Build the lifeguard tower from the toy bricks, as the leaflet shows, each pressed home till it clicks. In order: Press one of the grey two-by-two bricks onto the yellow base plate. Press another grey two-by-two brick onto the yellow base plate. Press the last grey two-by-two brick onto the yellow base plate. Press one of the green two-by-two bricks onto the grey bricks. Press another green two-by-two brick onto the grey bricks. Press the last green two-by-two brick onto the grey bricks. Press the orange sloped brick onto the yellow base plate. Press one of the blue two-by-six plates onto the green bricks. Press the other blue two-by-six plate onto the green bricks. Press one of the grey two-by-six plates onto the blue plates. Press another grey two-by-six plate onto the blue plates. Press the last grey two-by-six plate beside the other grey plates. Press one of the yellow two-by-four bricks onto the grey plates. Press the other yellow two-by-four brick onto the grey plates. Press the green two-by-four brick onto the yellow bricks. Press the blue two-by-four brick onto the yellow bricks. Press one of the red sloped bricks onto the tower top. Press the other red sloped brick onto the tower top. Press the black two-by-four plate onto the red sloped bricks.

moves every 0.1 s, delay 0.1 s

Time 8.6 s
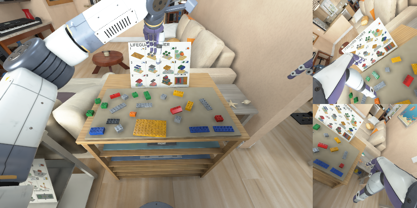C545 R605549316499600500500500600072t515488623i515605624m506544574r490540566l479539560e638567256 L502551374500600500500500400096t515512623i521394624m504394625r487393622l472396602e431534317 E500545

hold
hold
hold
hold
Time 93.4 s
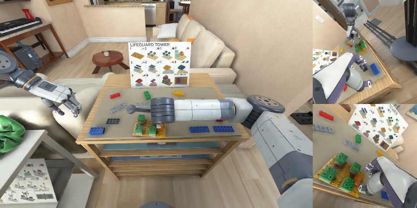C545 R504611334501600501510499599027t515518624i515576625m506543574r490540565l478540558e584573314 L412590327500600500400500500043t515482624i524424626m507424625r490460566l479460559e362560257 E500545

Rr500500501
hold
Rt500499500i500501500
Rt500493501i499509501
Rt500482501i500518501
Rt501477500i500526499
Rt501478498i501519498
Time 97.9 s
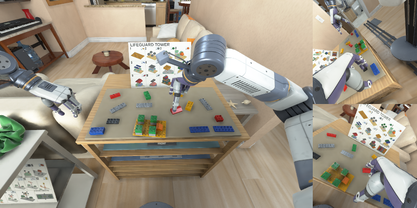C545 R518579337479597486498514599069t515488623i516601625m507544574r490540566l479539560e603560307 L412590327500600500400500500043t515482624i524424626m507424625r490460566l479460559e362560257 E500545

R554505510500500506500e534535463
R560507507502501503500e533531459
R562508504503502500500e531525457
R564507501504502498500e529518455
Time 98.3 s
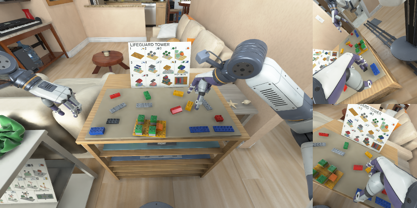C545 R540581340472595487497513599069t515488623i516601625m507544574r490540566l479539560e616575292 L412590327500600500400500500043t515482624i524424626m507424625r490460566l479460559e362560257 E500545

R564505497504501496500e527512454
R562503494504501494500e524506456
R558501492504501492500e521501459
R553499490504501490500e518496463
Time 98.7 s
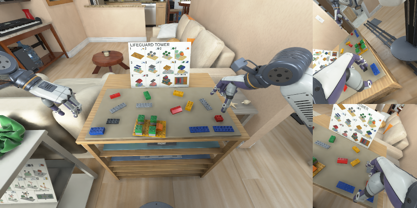C545 R567583339477597493500507600069t515488623i516601625m507544574r490540566l479539560e628581274 L412590327500600500400500500043t515482624i524424626m507424625r490460566l479460559e362560257 E500545

R546497489504500489500e515493468
R539495490503499489500e513491472
R532494491502499491500e510490477
R526494492502499492500e507491482
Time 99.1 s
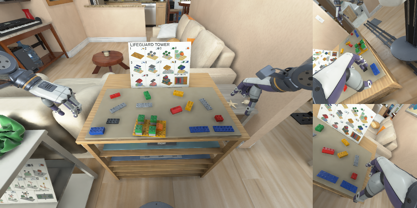C545 R585582336491600498500502600069t515488623i516601625m507544574r490540566l479539560e635578260 L412590327500600500400500500043t515482624i524424626m507424625r490460566l479460559e362560257 E500545

R519495494501499493500
R512497496501499495500
R506498498
R502500499500500499500
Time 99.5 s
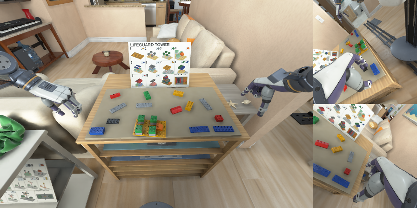C545 R593580333500600500499500600069t515488623i516601625m507544574r490540566l479539560e637575253 L412590327500600500400500500043t515482624i524424626m507424625r490460566l479460559e362560257 E500545

R500500500
hold
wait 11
Rt500515501i500489500
Rt500517498
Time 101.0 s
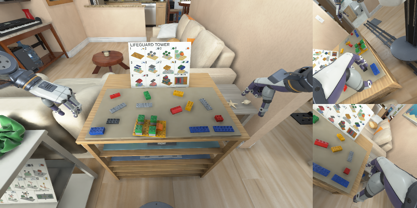C545 R593580333500600500499500600069t515488623i516601625m507544574r490540566l479539560e637575253 L412590327500600500400500500043t515482624i524424626m507424625r490460566l479460559e362560257 E500545

Rt500516496
Rt500512489i500491489
Rt500511485i500488482
Rt501513487i500489483
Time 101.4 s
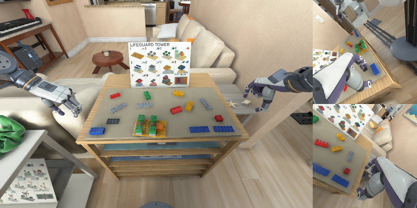C545 R593580333500600500499500600040t515509617i516585621m507544574r490540566l479539560e637575253 L412590327500600500400500500043t515482624i524424626m507424625r490460566l479460559e362560257 E500545

Rt501513492i501491491
Rt501510497i501490498
Rt501504499i501493500
Ri500495500
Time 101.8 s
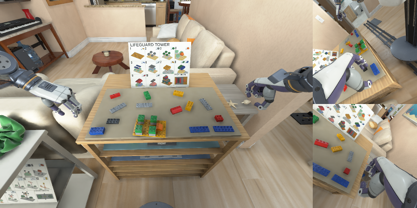C545 R593580333500600500499500600019t517524606i517571608m507544574r490540566l479539560e637575253 L412590327500600500400500500043t515482624i524424626m507424625r490460566l479460559e362560257 E500545

Rt500499500i500497500
hold
Rt500503500i500498500
Rt500502500
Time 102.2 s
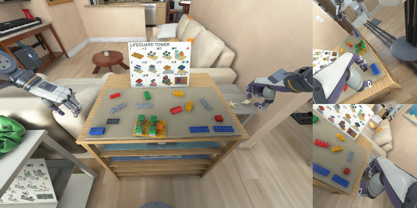C545 R593580333500600500499500600017t517523606i517567608m507544574r490540566l479539560e637575253 L412590327500600500400500500043t515482624i524424626m507424625r490460566l479460559e362560257 E500545

Rt500503499i500496499m500500499r500500499l500500499
Rt500502500i500499500m499500500r500501500l500499500
Rt500503499i500497499m500500499r500500499l500500499
Rt501501501i500502501m500500501r500500501l500500501
R500504500
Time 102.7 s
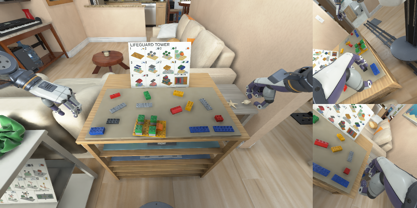C545 R593580333500600500499500600012t517527606i518565607m506544574r490540566l479539559e637575253 L412590327500600500400500500043t515482624i524424626m507424625r490460566l479460559e362560257 E500545

R500510500
R500519500
R500530500
R500538500
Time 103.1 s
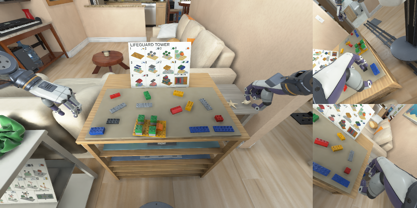C545 R593584333500600500499500600013t518528607i518567608m506544575r490540566l478539560e637576251 L412590327500600500400500500043t515482624i524424626m507424625r490460566l479460559e362560257 E500545

R500543500
R500544500
R500545500
R500541500
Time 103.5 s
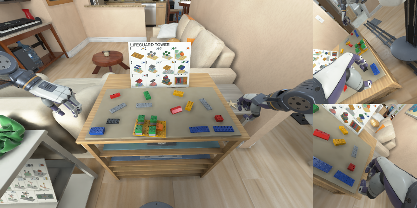C545 R593601333500600500499500600013t518528607i518567608m506544575r490540566l478539560e636583245 L412590327500600500400500500043t515482624i524424626m507424625r490460566l479460559e362560257 E500545

R500537500
R500528500
R499517500
R499507500
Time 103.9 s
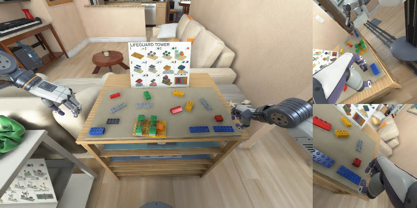C545 R593616333500600500499500600013t518528607i518567608m506544575r490540566l478539560e633591240 L412590327500600500400500500043t515482624i524424626m507424625r490460566l479460559e362560257 E500545

hold
hold
hold
R501505501
R501510501
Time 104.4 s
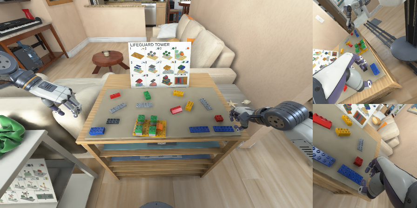C545 R593618333500600500499500600013t518528607i518567608m506544575r490540566l478539560e633592239 L412590327500600500400500500043t515482624i524424626m507424625r490460566l479460559e362560257 E500545

R501515500500501500500
R500516500
R500515500
R500512500
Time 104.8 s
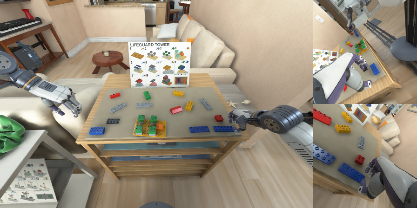C545 R593623333500600500500500600013t518528607i518567608m506544575r490540566l478539560e632594238 L412590327500600500400500500043t515482624i524424626m507424625r490460566l479460559e362560257 E500545

R501509500
R500506500
hold
hold
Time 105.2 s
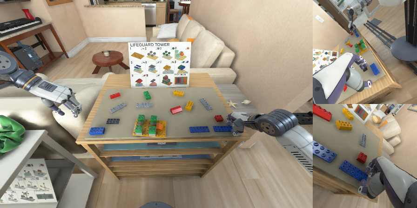C545 R593627333500600500500500600013t518528607i518567608m506544575r490540566l478539560e631595237 L412590327500600500400500500043t515482624i524424626m507424625r490460566l479460559e362560257 E500545

Rt500505500i501494500
hold
hold
Rt500501500i500497500
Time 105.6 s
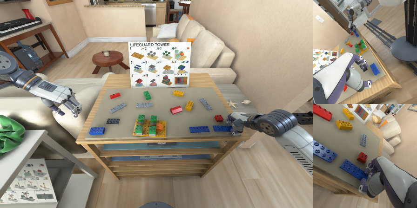C545 R593627333500600500500500600008t518531607i518563609m506544575r490540566l478539560e631596237 L412590327500600500400500500043t515482624i524424626m507424625r490460566l479460559e362560257 E500545

Rt500500499i500497498m500500499r500500499l501500499
Rt500500498i500496497m500500497r500500497l501500497
Rt500502498i500495498
Rm500500497r500500497
Ri501496499m500500497r500500497l500500498
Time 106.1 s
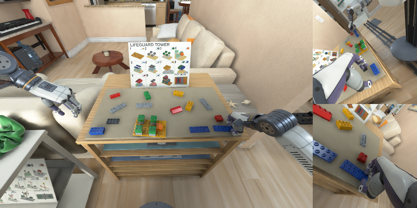C545 R593627333500600500500500600008t518530607i518562608m506544572r490540564l479539558e631596237 L412590327500600500400500500043t515482624i524424626m507424625r490460566l479460559e362560257 E500545

hold
Rm500500497r500501498l500501498
hold
hold
R500499500
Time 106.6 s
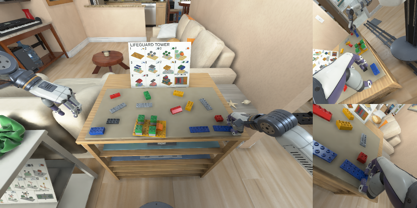C545 R593627333500600500500500600007t518530607i518562609m506544568r490541561l479540555e631596237 L412590327500600500400500500043t515482624i524424626m507424625r490460566l479460559e362560257 E500545

R499497500
R496493501
R491488501
R476477503
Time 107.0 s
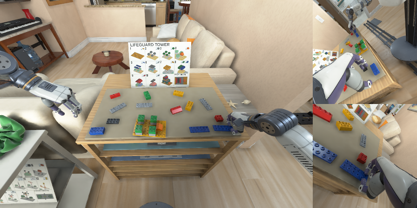C545 R593626334500600500500500600007t518530607i518562609m507544568r490541561l479540555e631595237 L412590327500600500400500500043t515482624i524424626m507424625r490460566l479460559e362560257 E500545

R461467504500501500500e492508538
R447466506e482516552
R439473506500501500500e472521560
R435485506e463523561
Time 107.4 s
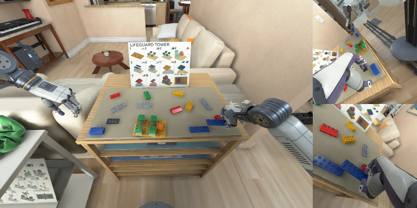C545 R579614335500600500501500600007t518530607i518562609m507544568r490541561l479540555e628598251 L412590327500600500400500500043t515482624i524424626m507424625r490460566l479460559e362560257 E500545

R435494507
R435499507500501500500
R435500507
R435500506
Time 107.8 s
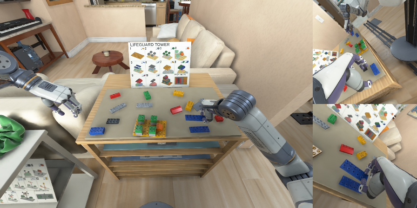C545 R552610338500600500502500600007t518530607i518562609m507544568r490541561l479540555e610607275 L412590327500600500400500500043t515482624i524424626m507424625r490460566l479460559e362560257 E500545

R435500506
R436500506
R436500506501501500500
R437499506
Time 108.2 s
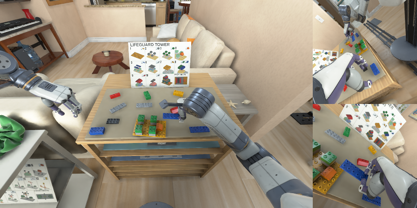C545 R525610340500600500502500600007t518530607i518562609m507544568r490541561l479540555e588611291 L412590327500600500400500500043t515482624i524424626m507424625r490460566l479460559e362560257 E500545

R441499505e454490523
R454500504e470484521
R470502503e486484516
R485506502500501501500e497490509
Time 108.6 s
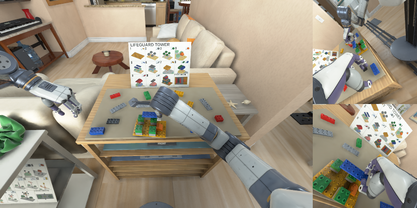C545 R502610342501600501503499600007t518530607i518562609m507544568r490541561l479540555e569607301 L412590327500600500400500500043t515482624i524424626m507424625r490460566l479460559e362560257 E500545

R494508501e504495503
R499508500e507497501
R500506500e507496502
hold
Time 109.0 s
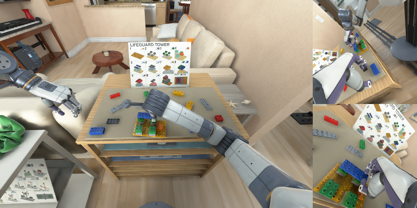C545 R497613343501600501504499600007t518530607i518562609m507544568r490541561l479540555e569604304 L412590327500600500400500500043t515482624i524424626m507424625r490460566l479460559e362560257 E500545

hold
hold
R501500499e503498501
R501501498e505495502
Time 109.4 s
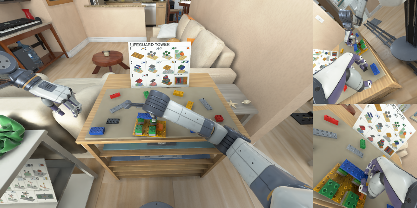C545 R497614343500600501504499600007t518530607i518562609m507544568r490541561l479540555e570603304 L412590327500600500400500500043t515482624i524424626m507424625r490460566l479460559e362560257 E500545

R500501499501500500500e506493503
R500502500e505494503
R500502500e504497502
R500503500
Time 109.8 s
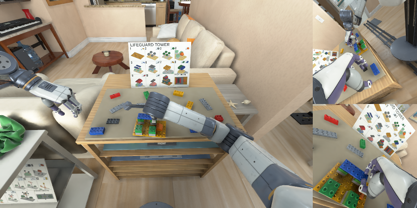C545 R498614342500600502504498600007t518530607i518562609m507544568r490541561l479540555e572601305 L412590327500600500400500500043t515482624i524424626m507424625r490460566l479460559e362560257 E500545

hold
hold
hold
R500504500
R500507500
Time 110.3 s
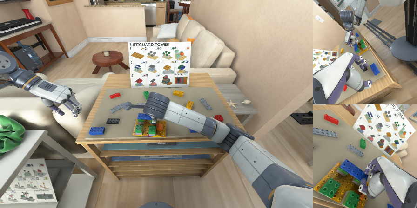C545 R498615342500600502504498600007t518530607i518562609m507544568r490541561l479540555e572601305 L412590327500600500400500500043t515482624i524424626m507424625r490460566l479460559e362560257 E500545

R500509500
R500511500499500500500
hold
R500507500
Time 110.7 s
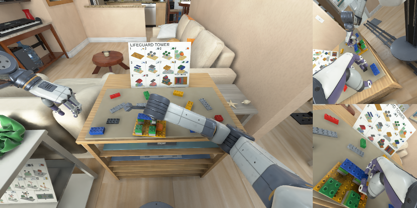C545 R497616343499600503504497600007t518531606i518563608m507544568r490541561l479540555e572602305 L412590328500600500400500500043t515482624i524424626m507424625r490460566l479460559e362560258 E500545

R500503500
R500500500t499501500i500496499r500501499
R500499500i500498500r500500499
Rt500499500i500501500r500499500
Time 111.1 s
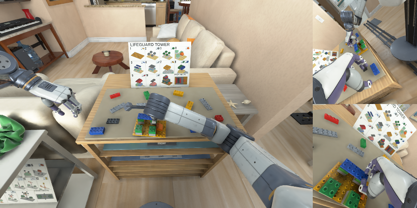C545 R498616342500600502504498600007t518531607i518562608m507544568r490541560l479540555e572601305 L412590327500600500400500500043t515482624i524424626m507424625r490460566l479460559e362560257 E500545

Rt500498499i500502499r500500501
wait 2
Ri500501500m500500503r500500502l500500502
R500496500t500500501m500500505
R498493500t499504501i500497501m500500506r500499505l500499504
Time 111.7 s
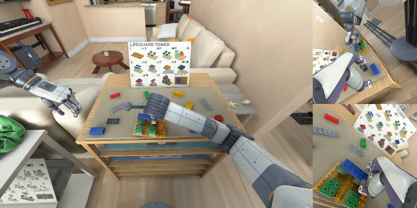C545 R498616342500600502504498600010t518529606i518564607m507544568r491541561l479540555e572601305 L412590327500600500400500500043t515482624i524424626m507424625r490460566l479460559e362560257 E500545

R491494501499502500500t500502500i500498500m500500503r499499503e491489508
R484498502498504500500t500504500i500497500m500500502r499499503e486485512
R484500502499504500500t500501499r499500500e488486511
R489502501t500502500r500500501e494490507
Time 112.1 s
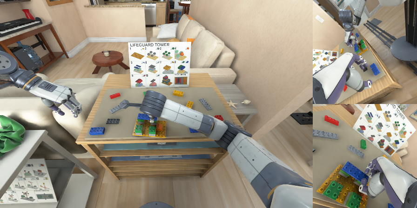C545 R494614343500600500507500600007t518531606i518562608m507544573r490540566l478539559e569598308 L412590327500600500400500500043t515482624i524424626m507424625r490460566l479460559e362560257 E500545

R495504500t500500499i500498499r500500499e500493504
R499506500t500501500i500499500r501500500e504495502
R501508500i500498500m500500499r500500499e505496501
R500511500i500498500m500500497r500501498l501500498e506496501
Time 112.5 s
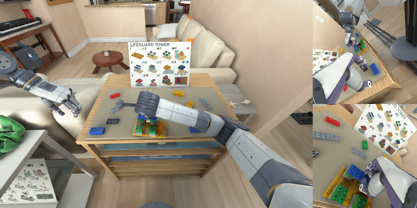C545 R491615343500600501509499600004t518533606i518561606m507543574r490540566l478539559e568594310 L412590327500600500400500500043t515482624i524424626m507424625r490460566l479460559e362560257 E500545

R500516500t500501500r500500497e506499500
R501520500m500500497r500500497l501500497e506501499
R502519501m500500497r500500497e505503498
Re503503498
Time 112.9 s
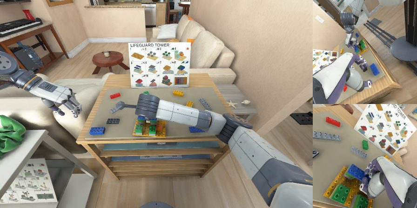C545 R491616343499600502509498600002t517534603i519559604m507544571r490540563l479539557e569592312 L412590328500600500400500500043t515482624i524424626m507424625r490460566l479460559e362560258 E500545

R502512502m500500497r500501498l500501498
R502506501e502494503
R501500501e503487506
R501494501e502486506
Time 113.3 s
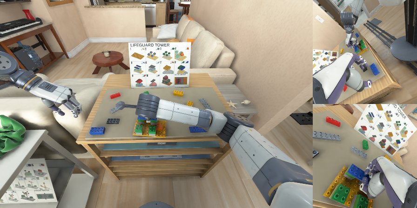C545 R491616343499600501508499600001t517535603i519558604m507544568r490541561l479540555e570590312 L412590328500600500400500500043t515482624i524424626m507424625r490460566l479460559e362560258 E500545

R501494501t501500501
R501495500t500499502i499503502m500500506r500499505l500499505
Rt500499501
R500500500m500500503
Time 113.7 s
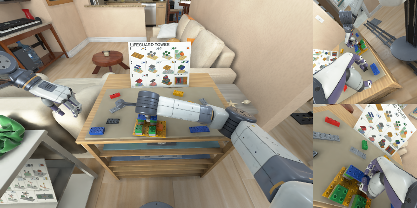C545 R492614343500600500509500600002t518534605i518559607m507543568r490541561l479540555e570586313 L412590327500600500400500500043t515482624i524424626m507424625r490460566l479460559e362560257 E500545

Rm499500502r500500502
Rm499500502
R500499500
R503495499
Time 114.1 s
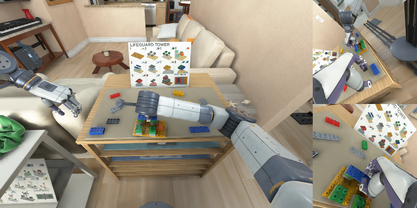C545 R492614343500600500509500600004t518533606i518561608m506543573r490540566l479539559e570587313 L412590327500600500400500500043t515482624i524424626m507424625r490460566l479460559e362560257 E500545

R510490498500499500500
R525482496500498500500e526485500
R540476494500498500500t500494500i500505499e544470499
R553480492500497500500e558473490
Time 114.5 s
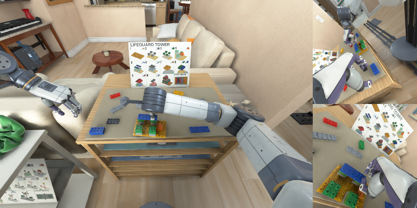C545 R499609342500600500507500600005t518533606i518562608m506543574r490540566l479539559e575584313 L412590327500600500400500500043t515482624i524424626m507424625r490460566l479460559e362560257 E500545

R561490490499496500500e566486477
R565498490499496500500e567494466
R566502490500496500500e566494457
R565511490500496500500e564495448
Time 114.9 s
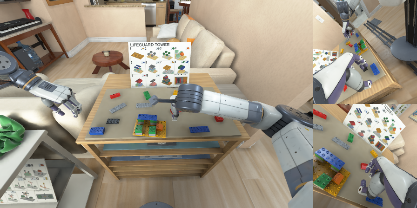C545 R523605338500600500502500600013t518527606i518567607m506543574r490540566l479539559e600576305 L412590327500600500400500500043t515482624i524424626m507424625r490460566l479460559e362560257 E500545

R562519489499496500500
R557525490499496500500
R549527492500497500500
R532521495
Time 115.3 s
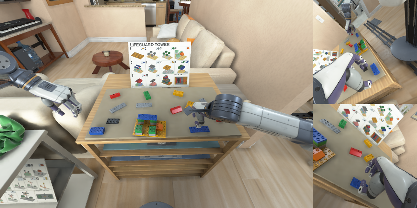C545 R548613334500600500496500600013t518527606i518567607m506543574r490540566l479539559e625574282 L412590327500600500400500500043t515482624i524424626m507424625r490460566l479460559e362560257 E500545

R517512498500499499500
R506505500
hold
R500501500
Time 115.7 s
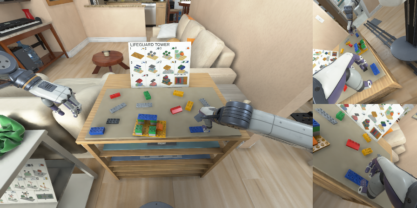C545 R555617333500600500494500600013t518527606i518567607m506543574r490540566l479539559e632573271 L412590327500600500400500500043t515482624i524424626m507424625r490460566l479460559e362560257 E500545

hold
hold
R500505500
R499511499500500501500
R499515499
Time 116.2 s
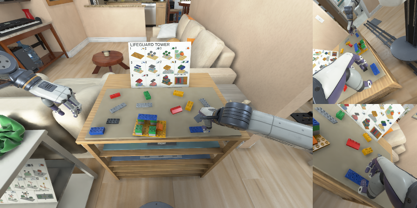C545 R555619333500600500495500600013t518527606i518567607m506543574r490540566l479539559e632573271 L412590327500600500400500500043t515482624i524424626m507424625r490460566l479460559e362560257 E500545

R500516500
R500515500
R500513500
R500509499
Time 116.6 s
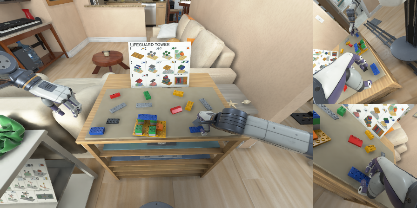C545 R555625333500600500495500600013t518527606i518567607m506543574r490540566l479539559e631575270 L412590327500600500400500500043t515482624i524424626m507424625r490460566l479460559e362560257 E500545

R500505500
hold
hold
Rt500505500i500496500
hold
